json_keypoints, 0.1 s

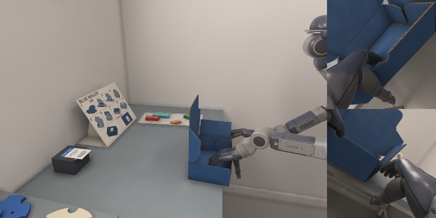R 387 -138 829, 67 12 -74, 74 4 67, 70, tips 15 4 126, 20 90 126, 4 87 125, -12 90 121, -27 89 109. L 433 62 814, 5 -1 -100, -94 33 -5, 96, tips 15 12 123, 21 -106 124, 4 -107 125, -13 -106 121, -28 -105 102. Base. Camera 482 865 1388, 25 -90 -35, -97 -26 -3
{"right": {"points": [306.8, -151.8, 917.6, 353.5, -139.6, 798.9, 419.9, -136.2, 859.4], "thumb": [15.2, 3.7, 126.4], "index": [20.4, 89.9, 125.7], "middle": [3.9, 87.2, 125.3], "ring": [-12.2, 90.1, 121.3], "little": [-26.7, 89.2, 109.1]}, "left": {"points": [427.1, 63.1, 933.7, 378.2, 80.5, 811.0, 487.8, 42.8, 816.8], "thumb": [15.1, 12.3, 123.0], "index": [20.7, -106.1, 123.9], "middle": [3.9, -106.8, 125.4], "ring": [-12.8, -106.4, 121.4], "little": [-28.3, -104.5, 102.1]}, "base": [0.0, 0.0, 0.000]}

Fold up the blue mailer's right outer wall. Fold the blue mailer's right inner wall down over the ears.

{"right": {"points": [339.0, -144.0, 961.2, 362.9, -132.1, 837.2, 433.8, -127.4, 878.5], "thumb": [15.2, 5.7, 124.4], "index": [21.4, 79.9, 125.7], "middle": [3.9, 82.2, 125.3], "ring": [-12.1, 85.1, 121.3], "little": [-27.7, 86.2, 109.1]}, "left": {"points": [426.6, 63.6, 923.5, 375.2, 81.5, 803.5, 478.2, 46.0, 803.6], "thumb": [15.4, 12.1, 122.9], "index": [20.6, -106.3, 124.5], "middle": [4.2, -90.9, 128.0], "ring": [-12.7, -106.5, 121.3], "little": [-28.2, -104.4, 102.1]}, "base": [0.0, 0.1, 0.000]}
